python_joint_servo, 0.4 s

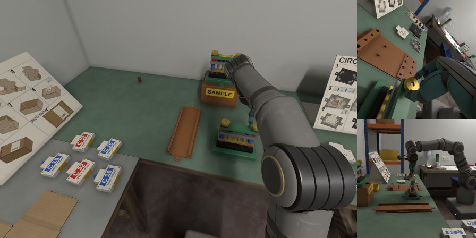R joints -17 21 -1 75 -32 103 119, 466 12 935, 1 0 -100, -27 -96 0, 14, tips 12 21 105, 13 56 105, 5 38 52. Torso joints 368. Base. Camera 20 178 1345, 71 17 -69, 23 -97 0
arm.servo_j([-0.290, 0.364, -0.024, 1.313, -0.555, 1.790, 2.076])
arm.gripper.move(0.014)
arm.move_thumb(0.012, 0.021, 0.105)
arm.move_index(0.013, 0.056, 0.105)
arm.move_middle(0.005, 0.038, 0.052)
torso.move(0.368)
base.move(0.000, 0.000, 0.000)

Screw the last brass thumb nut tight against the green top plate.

arm.servo_j([-0.280, 0.218, 0.010, 1.506, -0.630, 1.573, 1.841])
arm.gripper.move(0.015)
arm.move_thumb(0.012, 0.019, 0.105)
arm.move_index(0.014, 0.058, 0.105)
arm.move_middle(0.005, 0.038, 0.053)
